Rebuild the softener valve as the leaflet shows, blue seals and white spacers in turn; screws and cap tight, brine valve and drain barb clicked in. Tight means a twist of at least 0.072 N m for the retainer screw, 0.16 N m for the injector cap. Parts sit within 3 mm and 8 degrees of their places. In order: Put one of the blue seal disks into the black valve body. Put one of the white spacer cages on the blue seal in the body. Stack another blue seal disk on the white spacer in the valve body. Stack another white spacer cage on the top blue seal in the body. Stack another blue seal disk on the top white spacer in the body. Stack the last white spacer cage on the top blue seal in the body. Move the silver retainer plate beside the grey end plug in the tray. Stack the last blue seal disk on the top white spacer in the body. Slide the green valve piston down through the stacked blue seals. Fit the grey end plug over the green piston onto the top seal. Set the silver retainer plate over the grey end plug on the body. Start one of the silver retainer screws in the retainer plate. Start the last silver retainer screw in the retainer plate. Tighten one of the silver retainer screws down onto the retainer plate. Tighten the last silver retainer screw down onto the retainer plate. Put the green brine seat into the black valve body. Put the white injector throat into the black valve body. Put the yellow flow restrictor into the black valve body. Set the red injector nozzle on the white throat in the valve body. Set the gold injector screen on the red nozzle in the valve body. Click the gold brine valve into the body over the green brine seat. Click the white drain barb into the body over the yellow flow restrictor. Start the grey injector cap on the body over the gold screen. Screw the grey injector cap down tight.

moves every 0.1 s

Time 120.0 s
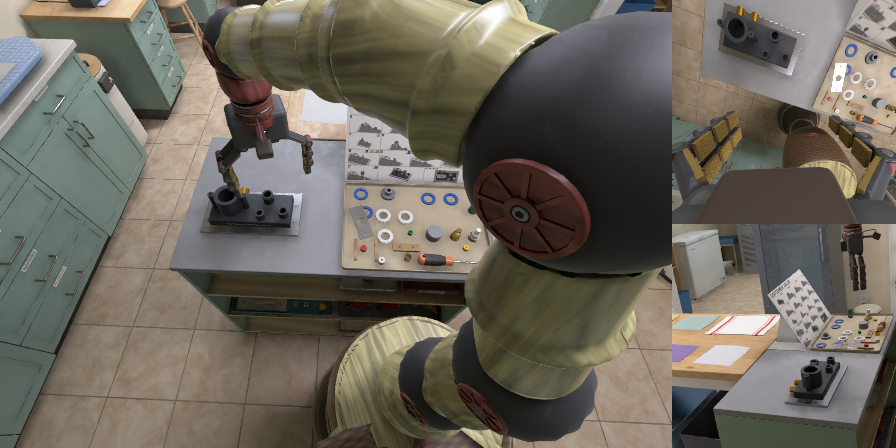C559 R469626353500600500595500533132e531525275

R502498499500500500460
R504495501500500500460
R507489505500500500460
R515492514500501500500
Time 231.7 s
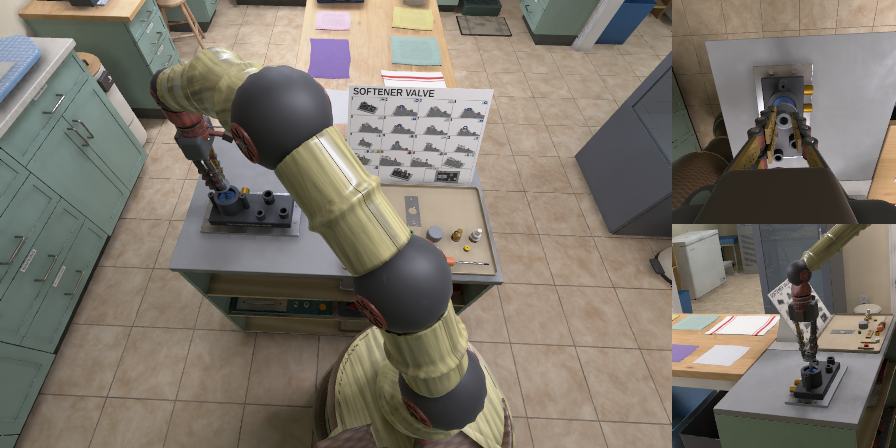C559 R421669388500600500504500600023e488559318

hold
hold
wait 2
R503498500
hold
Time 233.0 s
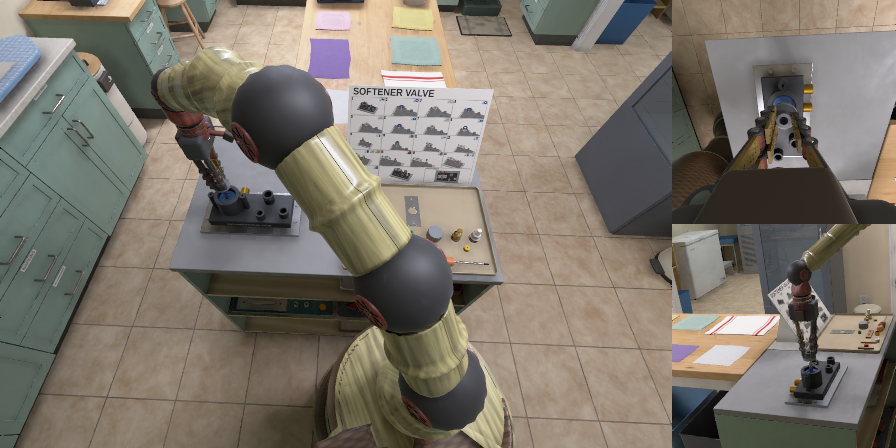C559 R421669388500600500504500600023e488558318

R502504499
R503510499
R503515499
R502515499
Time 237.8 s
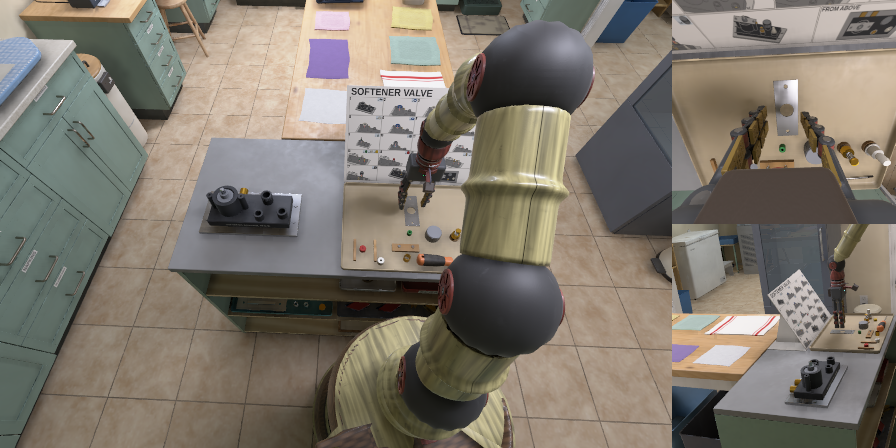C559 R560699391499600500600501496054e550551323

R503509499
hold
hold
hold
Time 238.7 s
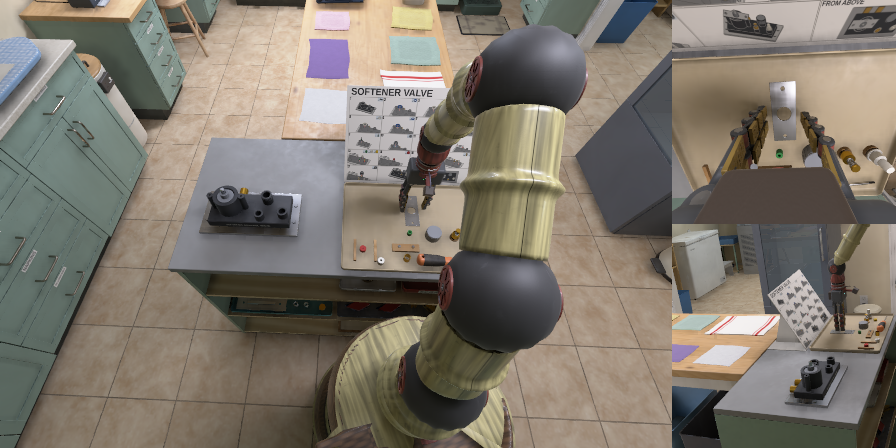C559 R560701391500600500600500496054e551552325

hold
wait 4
R500505499
R500511499500499500500
R500514498
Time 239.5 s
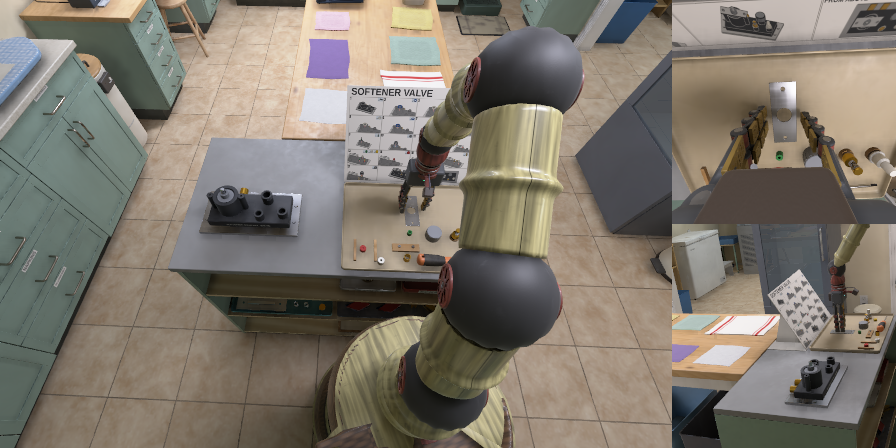C559 R560704391500600500600500497054e551554327

R500509499
R500504498
hold
hold
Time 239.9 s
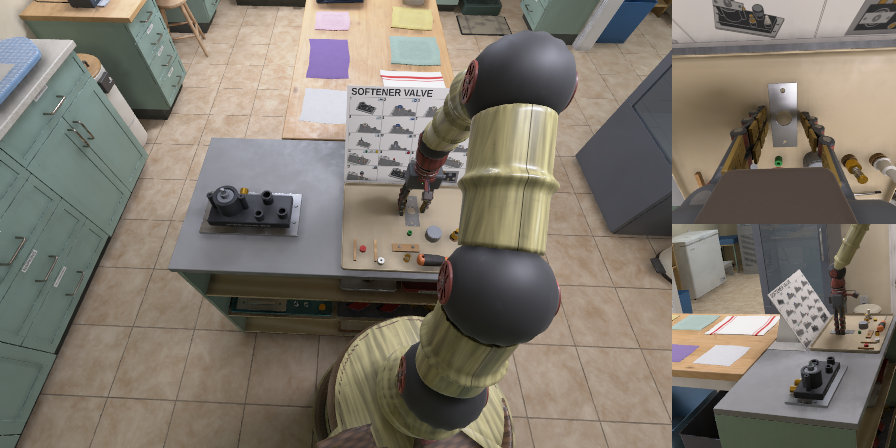C559 R561707392500600500600500497054e551555328

R499500498500500500490
R499500498500500500490
R499500498500500500490
hold
R499500499500500500486
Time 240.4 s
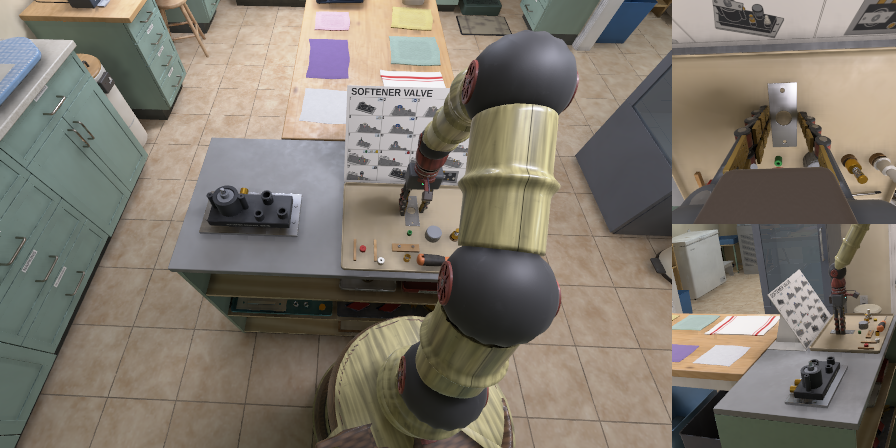C559 R560706392500600500600500497044e551555328

R499500499
hold
hold
hold
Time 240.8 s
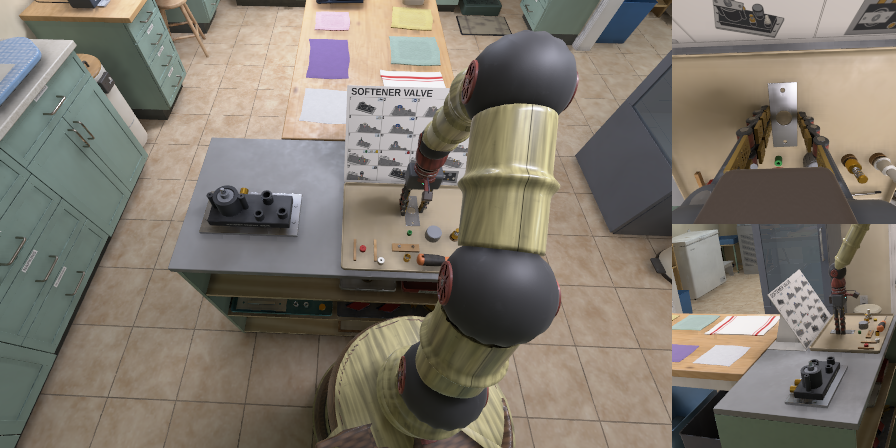C559 R561706392500600500600500497044e551555328

hold
R499500499500500500504
hold
hold
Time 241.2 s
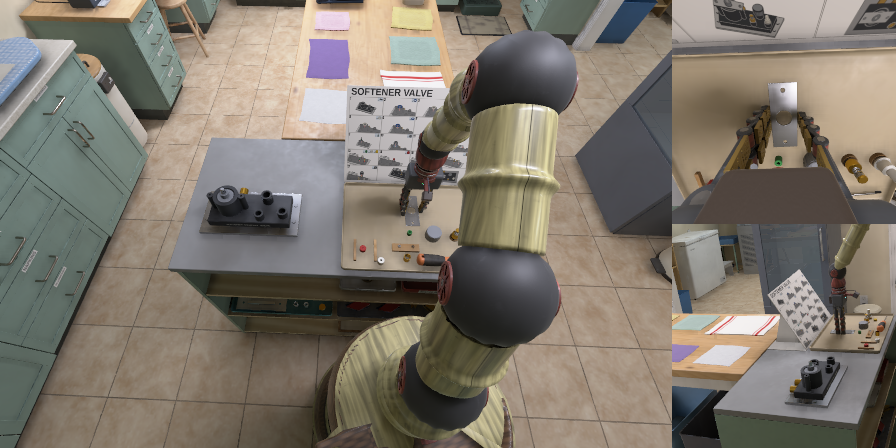C559 R560706392500600500600500497043e551555328

hold
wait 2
R497489499
R492477499500499500500
R478464499500496500500
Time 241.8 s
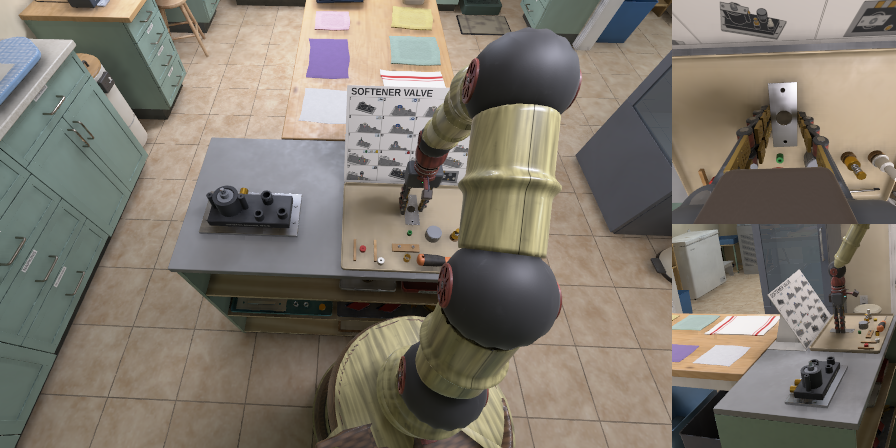C559 R560705391500600500600500497043e550553325

R462459498500491500500
R448460498500486500500
R441465498500482500500
R438472498499480501500
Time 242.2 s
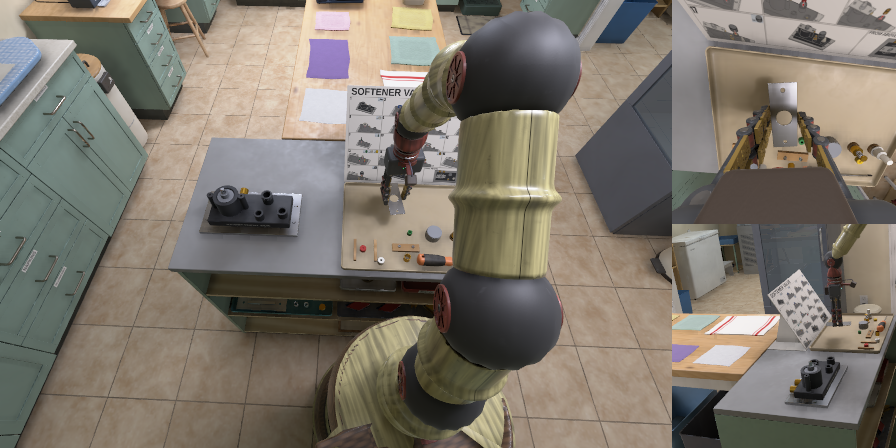C559 R544690391501600501599499511043e541545317

R437475498499478501500
R436477499499475501500
R435479498500474501500
R434481498500473501500
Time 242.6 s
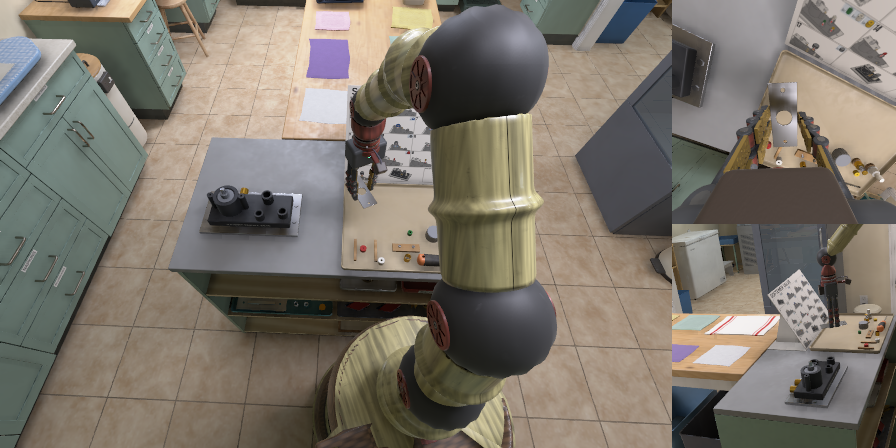C559 R516680390501600500589499546043e531542313

R434482498500472501500
R434484499500471501500
R434485499500472501500
R434486498500472501500
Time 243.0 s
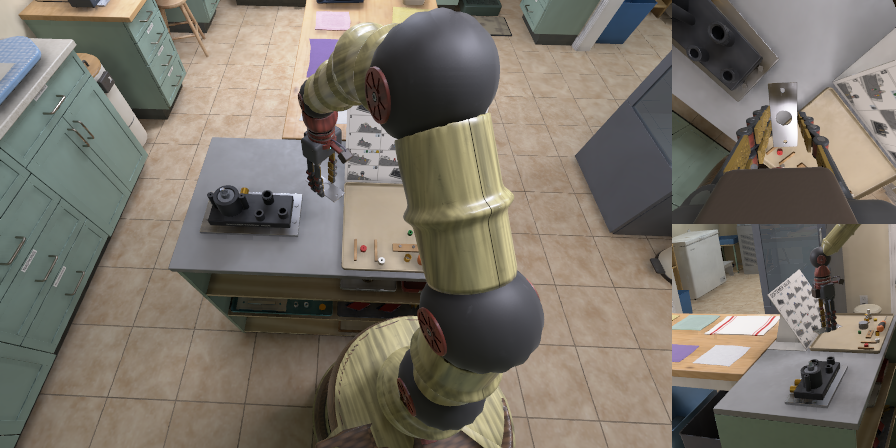C559 R489673390501600500565499576043e521543312

R434487498500473501500
R434489498499474502500
R434490499499475502500
R434491499500477501500
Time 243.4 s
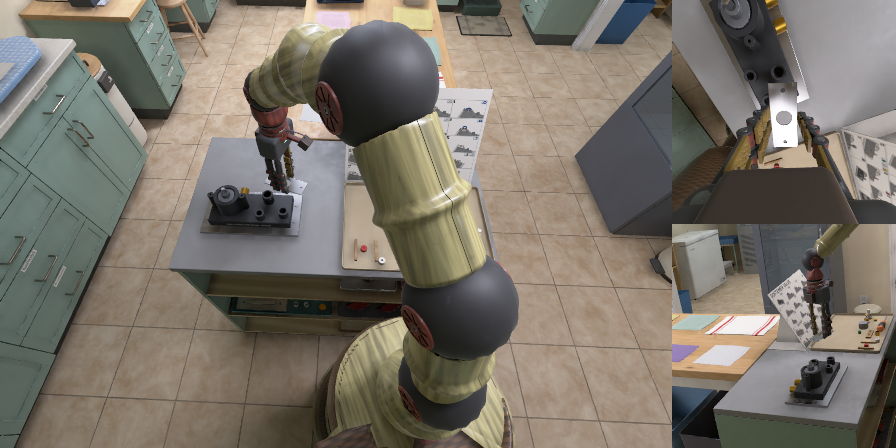C559 R463669389501600500533500594043e510546313

R434493499501479501500
R434494498500481501500
R437497498500485501500
R443500499500491501500
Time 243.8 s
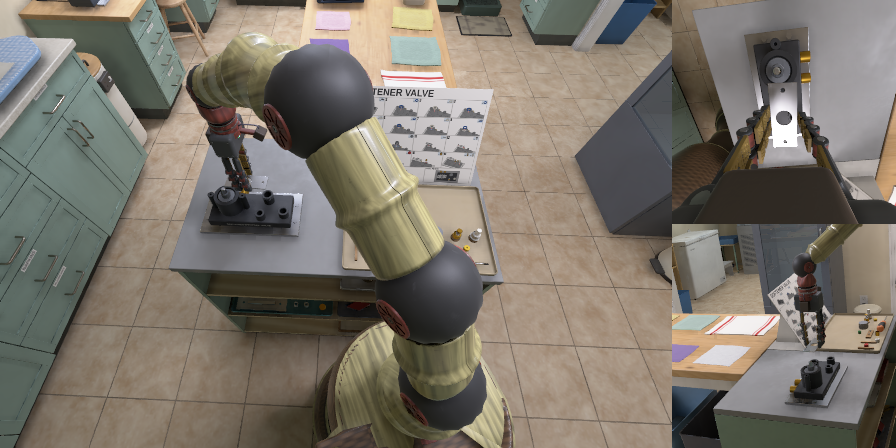C559 R436667389501600500508500600043e497553316

R453505499
R468512499500499502500
R483518498
R495519499
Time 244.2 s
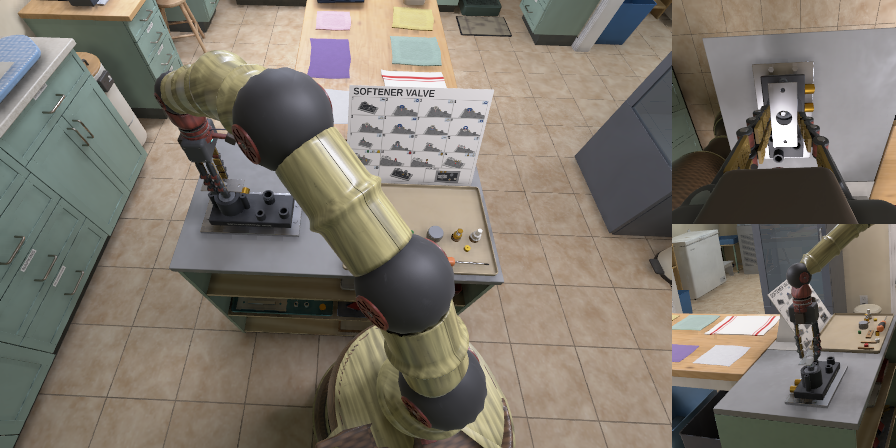C559 R422672388500600500504500600043e488560319

R500515500
R502509499
R502503499
hold
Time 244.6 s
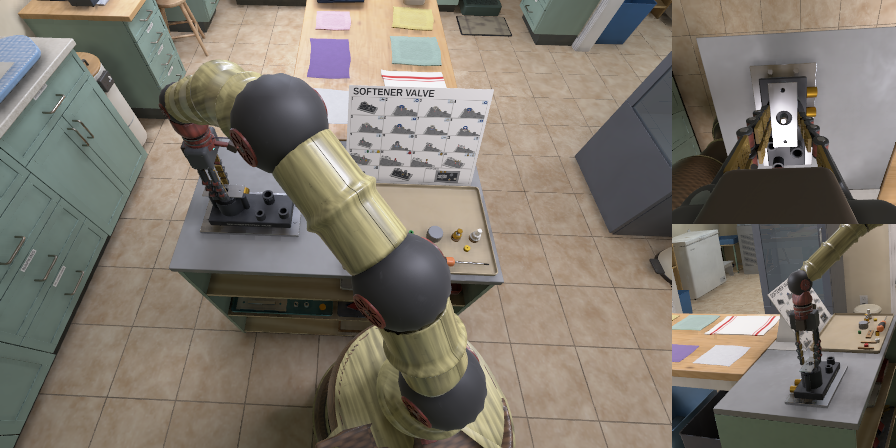C559 R421677388500600500504500600043e487562319

hold
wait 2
R503497500
hold
Re496500504
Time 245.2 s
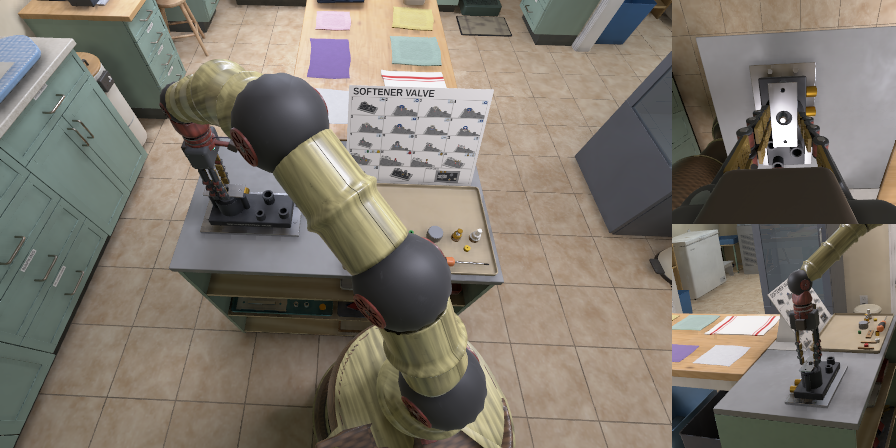C559 R421677388500600500504500600043e487562320

R502498499
hold
hold
hold
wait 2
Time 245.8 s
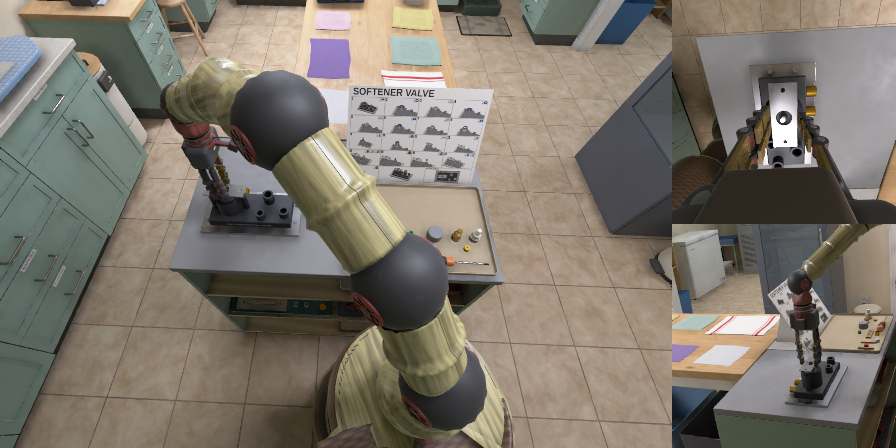C559 R422677388500600500504500600043e487561320

R502502499
R502506499
R502508499
R501506499
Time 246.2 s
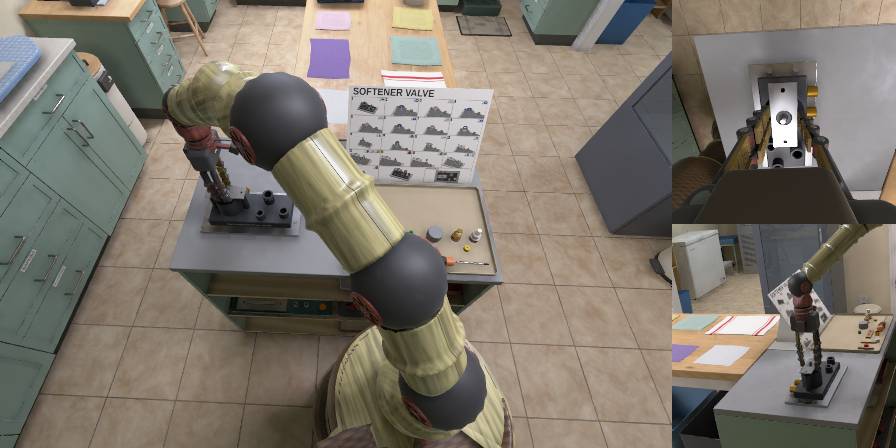C559 R422679388500600500504500600043e486562320

R501505499
R501504499
R502502499
hold
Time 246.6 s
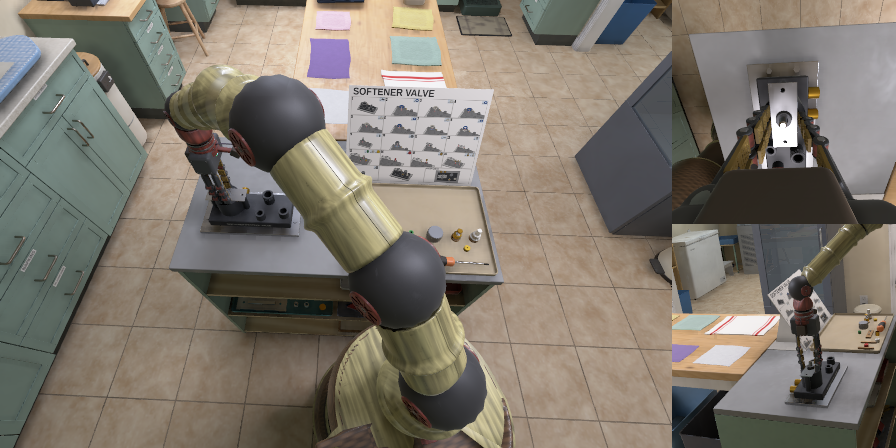C559 R422682388500600500504500600043e486563321

hold
R501498499500501500510
R501498499500501500507
hold
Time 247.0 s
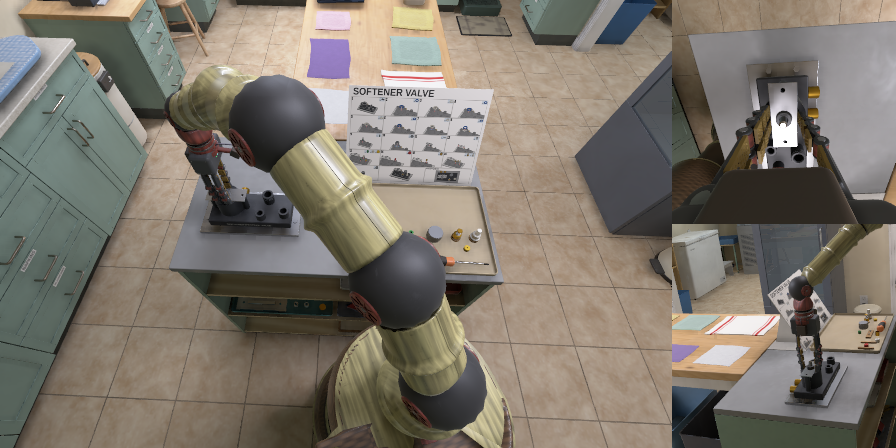C559 R422682388500600500505500600047e486563321

hold
hold
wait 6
R503490500
R508482500
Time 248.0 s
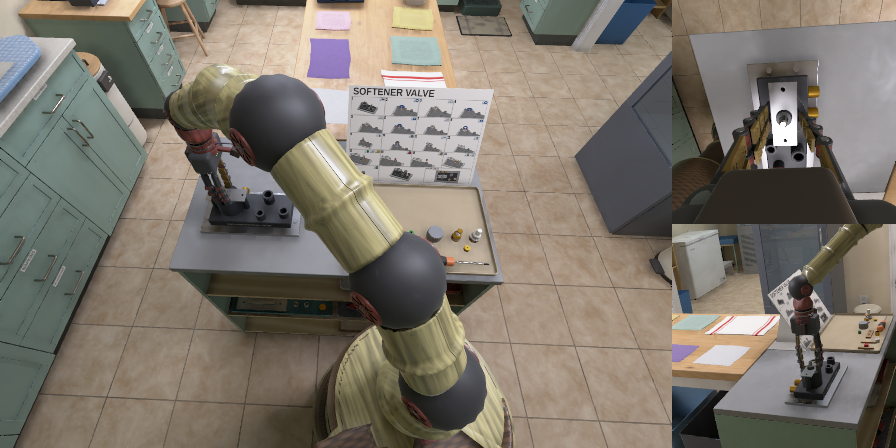C559 R422680388500600500505500600050e486563321

R522479499
R539483497500501500500
R554488497500504500500
R561491496500506500500
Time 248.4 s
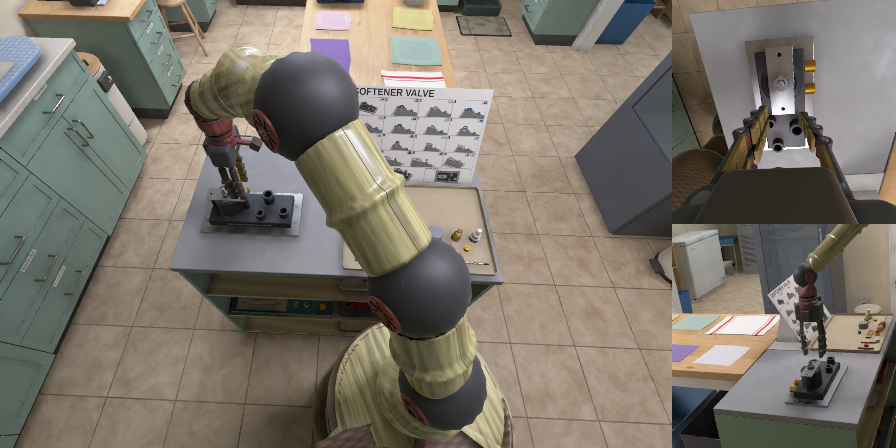C559 R438675388499600500508500600050e495555317

R565496494500507499500
R564498492500507499500
R564501490500508499500
R564502490500509499500
